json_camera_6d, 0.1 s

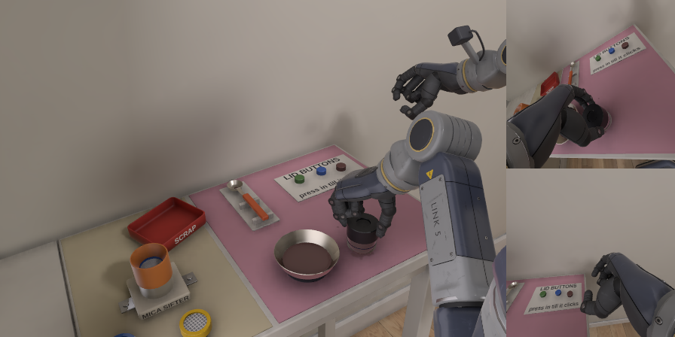R 283 -120 852, -58 64 50, -8 -66 75, 17, tips 16 25 107, 17 70 107, 6 44 74, -10 40 66, -22 39 60. L 186 95 738, 8 84 53, 71 33 -62, 44, tips 20 -16 124, 24 -76 125, 6 -75 125, -10 -43 56, -22 -41 51. Base. Camera 1358, -7 -84 -53
{"right": {"position": [0.283, -0.120, 0.852], "rotation": [-0.810, -0.393, -0.436, -0.081, -0.661, 0.746], "gripper": 0.017, "thumb": [0.016, 0.025, 0.107], "index": [0.017, 0.070, 0.107], "middle": [0.006, 0.044, 0.074], "ring": [-0.010, 0.040, 0.066], "little": [-0.022, 0.039, 0.060]}, "left": {"position": [0.186, 0.095, 0.738], "rotation": [0.702, -0.427, 0.570, 0.708, 0.330, -0.624], "gripper": 0.044, "thumb": [0.020, -0.016, 0.124], "index": [0.024, -0.076, 0.125], "middle": [0.006, -0.075, 0.125], "ring": [-0.010, -0.043, 0.056], "little": [-0.022, -0.041, 0.051]}, "base": [0.000, 0.000, 0.000]}

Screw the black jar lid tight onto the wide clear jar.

{"right": {"position": [0.283, -0.120, 0.852], "rotation": [-0.810, -0.393, -0.436, -0.081, -0.661, 0.746], "gripper": 0.017, "thumb": [0.016, 0.025, 0.107], "index": [0.017, 0.070, 0.107], "middle": [0.006, 0.044, 0.074], "ring": [-0.010, 0.040, 0.066], "little": [-0.021, 0.039, 0.060]}, "left": {"position": [0.187, 0.095, 0.738], "rotation": [0.449, -0.501, 0.739, 0.890, 0.184, -0.417], "gripper": 0.029, "thumb": [0.023, -0.073, 0.096], "index": [0.021, -0.045, 0.115], "middle": [0.006, -0.046, 0.112], "ring": [-0.010, -0.044, 0.056], "little": [-0.021, -0.041, 0.051]}, "base": [0.000, 0.000, 0.000]}
